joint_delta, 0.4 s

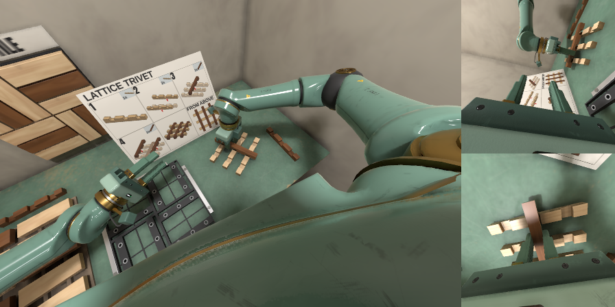R joints 71 39 -91 100 -139 92 0, 441 -177 38, -1 0 -100, 58 -81 -1, 19. L joints 43 60 -82 120 -124 -21 -88, 387 72 179, 42 -91 0, 0 0 -100, 46. Torso joints 368. Base. Camera 116 -29 568, 45 -22 -86, -43 -90 0

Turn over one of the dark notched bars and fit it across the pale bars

R494499497498492493506481 B500500500
